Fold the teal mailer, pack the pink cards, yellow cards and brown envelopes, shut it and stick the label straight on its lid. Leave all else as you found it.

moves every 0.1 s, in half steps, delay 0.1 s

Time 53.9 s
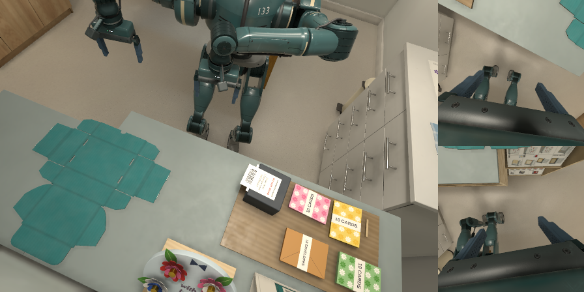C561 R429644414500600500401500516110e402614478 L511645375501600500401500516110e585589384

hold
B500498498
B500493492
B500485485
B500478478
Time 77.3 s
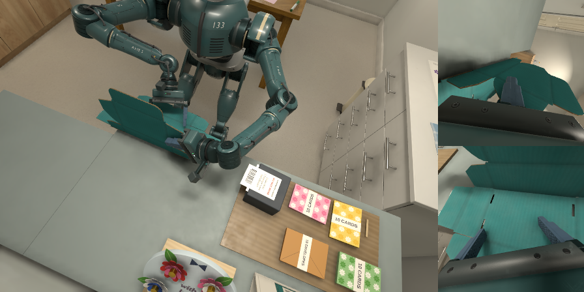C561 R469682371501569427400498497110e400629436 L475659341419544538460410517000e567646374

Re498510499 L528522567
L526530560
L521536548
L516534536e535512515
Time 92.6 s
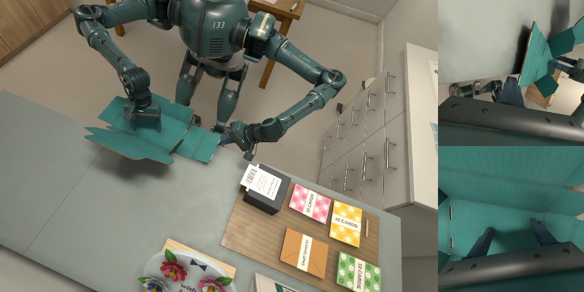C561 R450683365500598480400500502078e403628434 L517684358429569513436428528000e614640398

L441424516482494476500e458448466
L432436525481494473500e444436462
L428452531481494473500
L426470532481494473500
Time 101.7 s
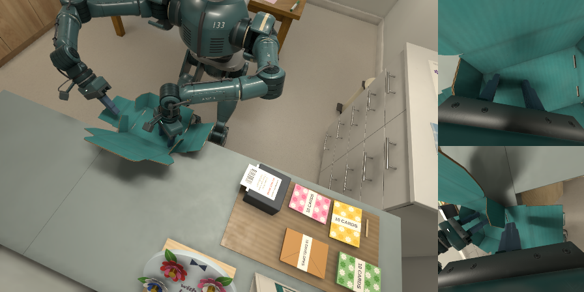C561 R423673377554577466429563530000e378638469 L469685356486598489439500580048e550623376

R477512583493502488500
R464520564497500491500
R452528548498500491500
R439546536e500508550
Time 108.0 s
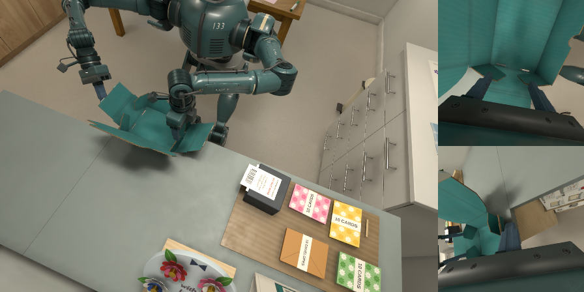C561 R415667378525570433424556531000e374636484 L484669358500600499538501592074e557619377

R510492495501500502500 L494524505502500499483
R508494494501502502500 L495526503
R506494493499502502500 L498526501502502499484
R506496495 L498528501
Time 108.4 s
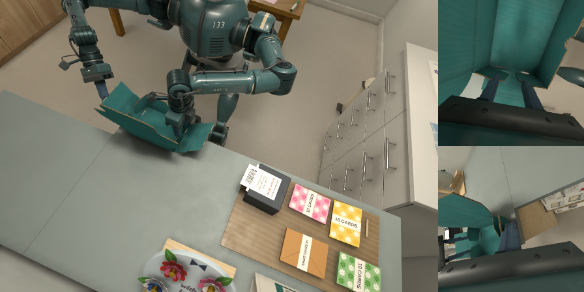C561 R417664377523571433423555532000e375634482 L483671359499600499538501593047e556619377

R505498497 L498526499502500499485
L498528499
L499522498
L501522498
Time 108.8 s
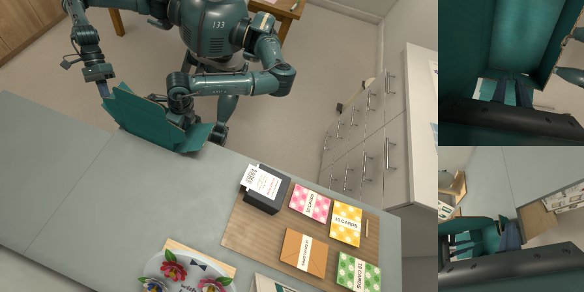C561 R418664377523571433423555532000e375634481 L483673360500600499538501593019e556620377

L501524498
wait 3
R499502496
R497502495
hold
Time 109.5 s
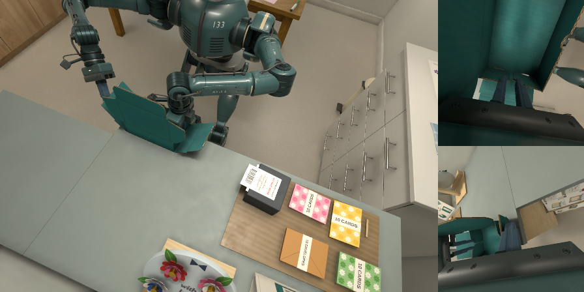C561 R418664377523570433423555531000e375634481 L483673360499600499538501593019e556620377

R499502496
hold
hold
R521488492502502515500
R543474484503506530520
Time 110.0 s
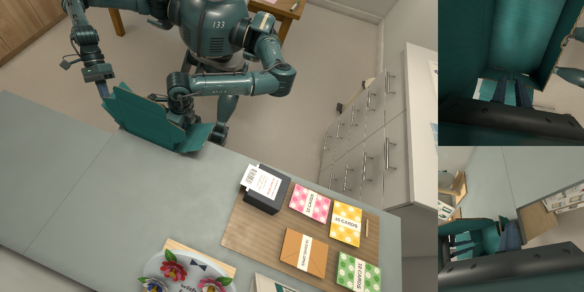C561 R418663376521571433422554532000e375634481 L483673360500600499538501593019e556620377

R555472477501506538500
R556480475501506538532
R548488479504504537500
R534492483505502533540e539458441
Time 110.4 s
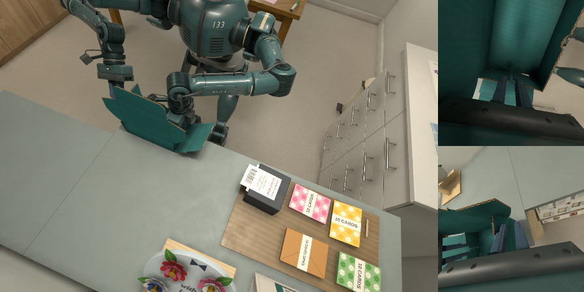C561 R430658372498575434412530536021e380626465 L483673360500600499538501593019e556620377

R524500489505502525533e532466457
R517508491505500518500
R515518492506498514500
R515524492507498512500
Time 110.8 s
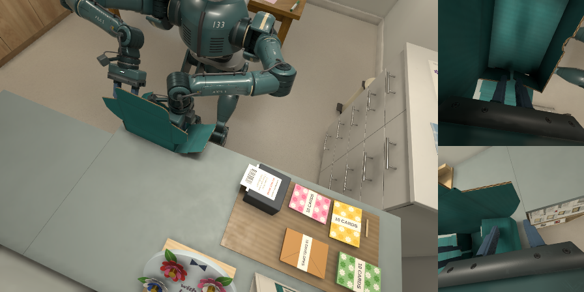C561 R435658370483575436408512538056e388619455 L483673359500600499538501593019e557620377

R517536491509498513500
R515544492508498515500
R508550494
R501552496504500501496
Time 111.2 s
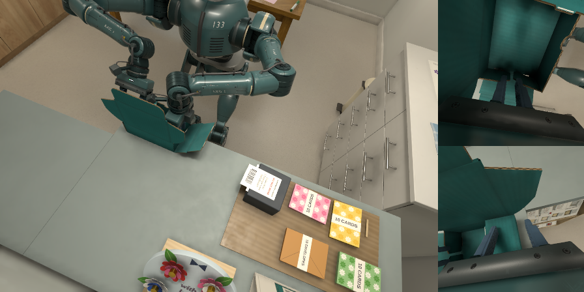C561 R438665369475576440408500538057e392619448 L483673360499600499538502592019e556620377

R497548497502500499500
R495540496502498499490
R492534498e498508501 L503526497
R492530500502500501494
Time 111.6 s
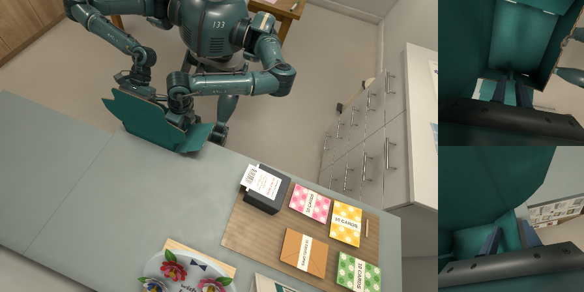C561 R438672369476576440407500538046e392623446 L483673360499600499538502592020e556620377

R494532498
R494536498
R496534499
R498528499
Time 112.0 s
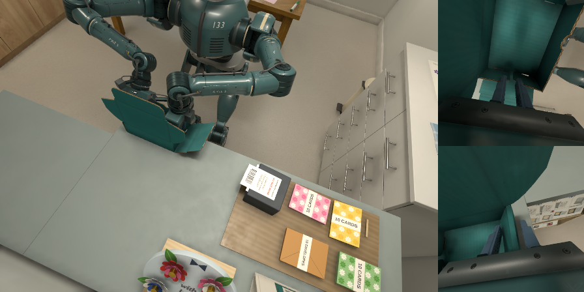C561 R437678369475576440407500538040e392624446 L483673360499600499538501592020e556620377

R499518498
R499510498502500499497
hold
R497508497
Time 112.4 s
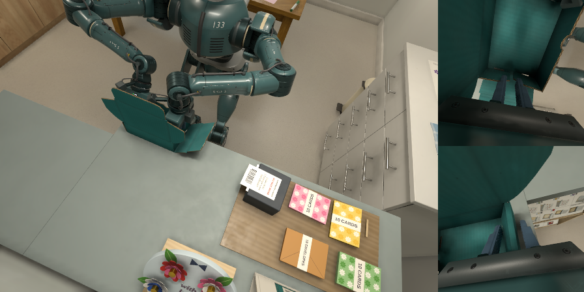C561 R437680369476577440407500538037e392626446 L483673360499600499538501593020e556620377

hold
hold
R495506496499500502463
R493504496
R490502497
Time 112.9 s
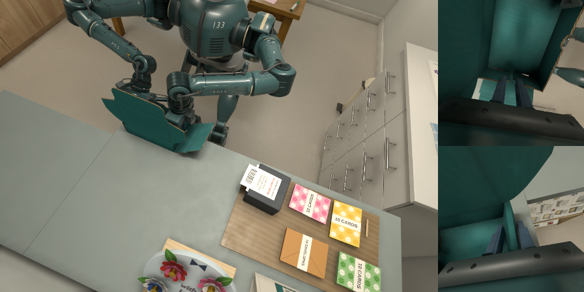C561 R437680369476577440407500538029e392626446 L483673360499600499538501593020e556620377

R488500498500500500500
hold
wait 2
R499508498500500500497 L501522498
R499516498 L501518498502500499507
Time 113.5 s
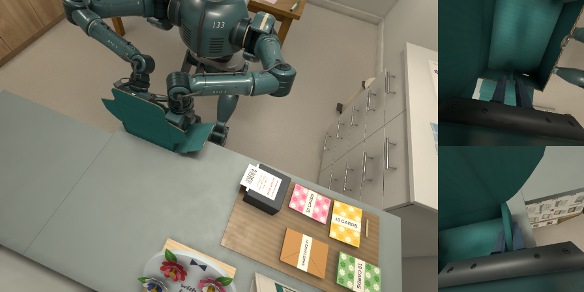C561 R436680369476577441407500538009e391626447 L483673360499600499538501593020e556620377

R499522498 L501514496
R499528498499500502506 L501512496
R499536498 L501514496
R499540498
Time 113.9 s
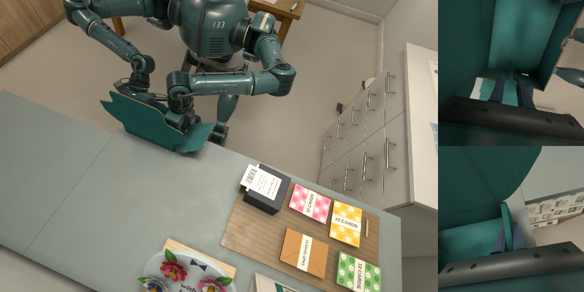C561 R436680369476577440407500538009e391627447 L483672360499600499538501593025e556620377

R499540498500500500506
R497542497
R497542497
hold
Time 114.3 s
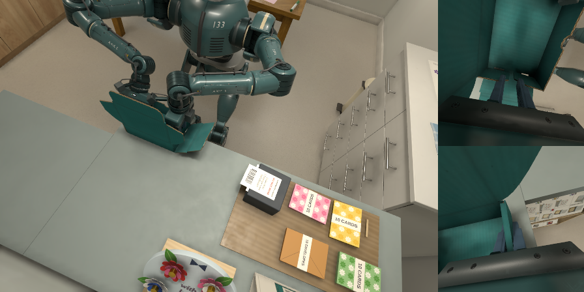C561 R436681369476577441408500538009e391627446 L483672360499600499538501593025e556620377

hold
hold
hold
hold
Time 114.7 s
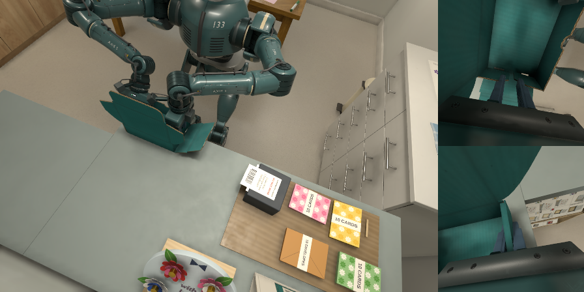C561 R436681369476577441408500538009e391627446 L483672360499600499538501593025e556620377

hold
L507486496502500499475
L516456494502498501500
L521442492502482509500
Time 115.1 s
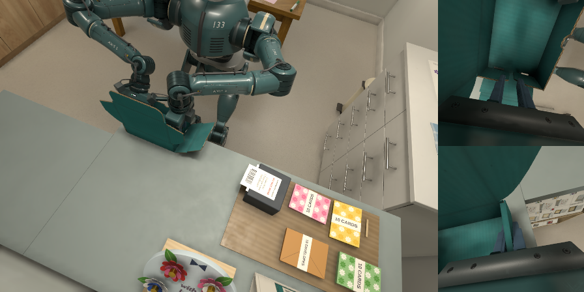C561 R436681369476577441407500538009e391627447 L484671360500600500538500593024e557620377

L524448489503464518500e552478509
L529458486505448525500e569482512
L534466485505436531500e582498512
L535478481507434531500e586514513
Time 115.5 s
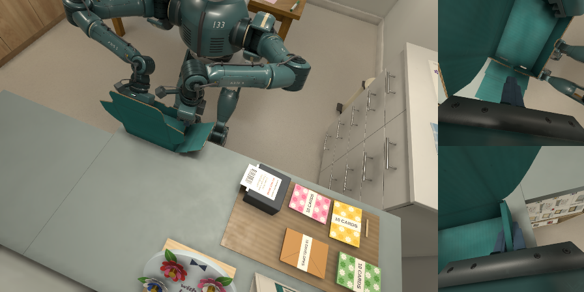C561 R436681369476577441407500538009e391627447 L489659358487599499513502599000e568615379

L535490479510440530500e582516518
R497540497498500501500 L540500477512444529500
L546504472515444527500
L548506471517444528500
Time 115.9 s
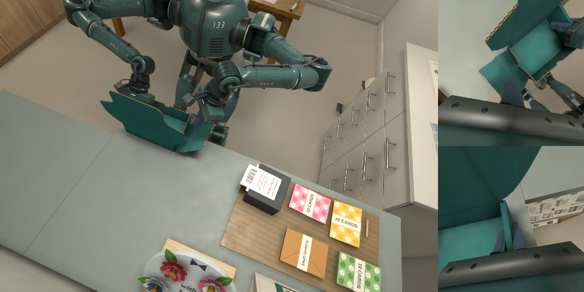C561 R436681369477577441407501538009e391627447 L498656354466594494467494594000e586619383

L545506470519446529500
L539508468519448529500
L529512467519448529500e548522527
L512528466518448530500e541522525
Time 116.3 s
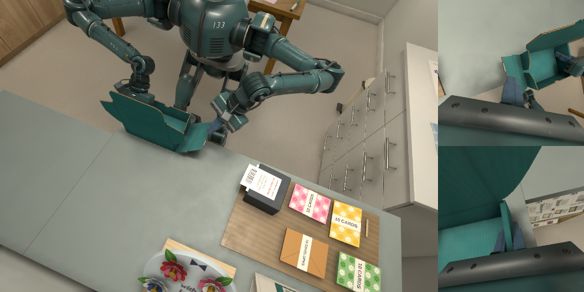C561 R436681369477577441407500537009e391627447 L507656349452587488438475574000e601626389

L497550468517450534500
L488576471515456532500
L478582475513466527500
L462540493506478516500
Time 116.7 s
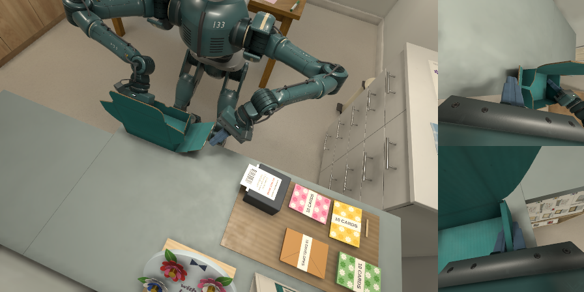C561 R436681369477577441407500537009e391627447 L509666342437574476424448539000e608632393

L448484512496490501500
L432452524484494485500e447454467
L424446529475494472520e424434460
L427460526474492469500e413434463
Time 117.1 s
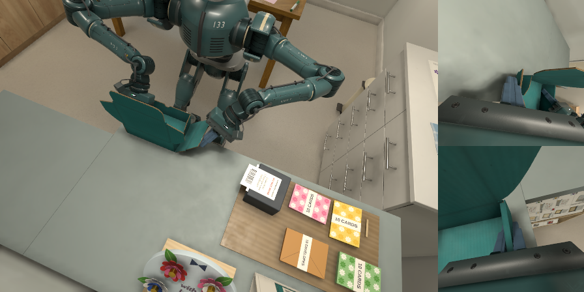C561 R436681369477577441407500537009e391627447 L499666344438571467421447532000e602630389

L435476520475492472530e411440471
L449488516477496472500
L463496512479498473538
L475504507485498479500
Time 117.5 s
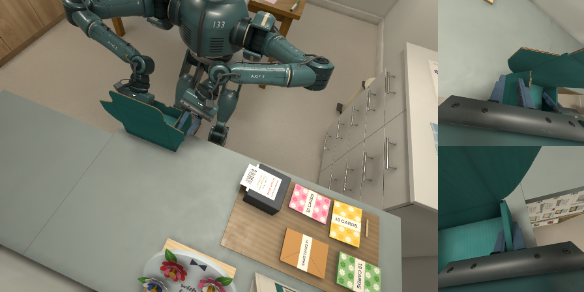C561 R436681369477577441407501537009e390627447 L485659350457575450411473536029e583617382

L479510506493500483500
L482518503496502484500
L482526503496502486500
L484536504496500484500
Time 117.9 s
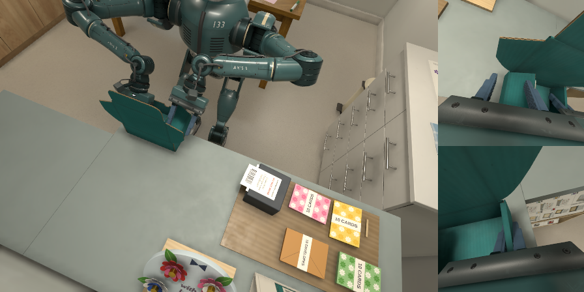C561 R436681369477577441407501537009e390627447 L481660352469576443408490537058e573612381

L485544502496500484500
L490552497499500489500e473508494
L498552493501500496496
L502544492
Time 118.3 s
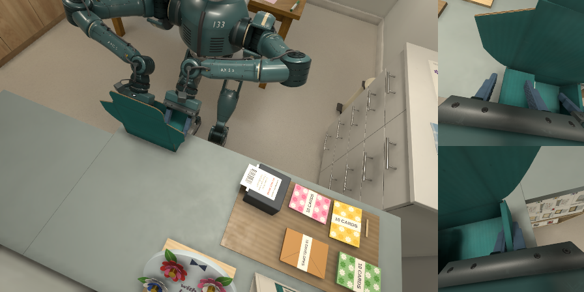C561 R436681369477577441407501537009e391627447 L478668353476576440407500537058e565613379

L503534490500500500492
L503530490
L505528491501500498494
L502530494
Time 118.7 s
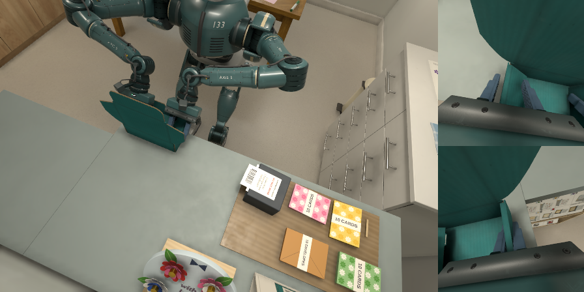C561 R436681369477577441407501537009e391627447 L479675352476576440407500537046e565616378

L500534494
L499532496
L499526496
L499518498
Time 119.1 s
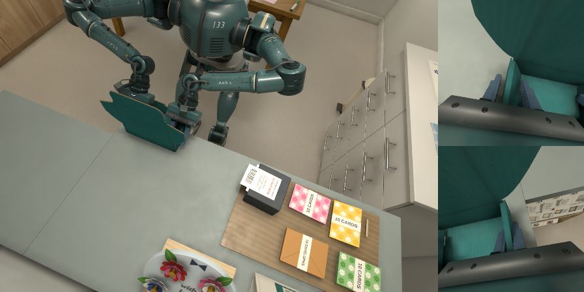C561 R436681369477577441407500537009e391627447 L479680351476576440407500537041e564619377

L499508496500500500497
hold
hold
hold
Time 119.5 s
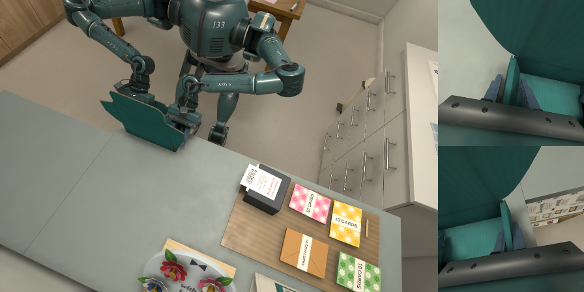C561 R436681369477577441407501537009e391627447 L479682352476576440407500538038e564620377

hold
L501504496500498500462
L506502495e503492503
L509500492
L509500490
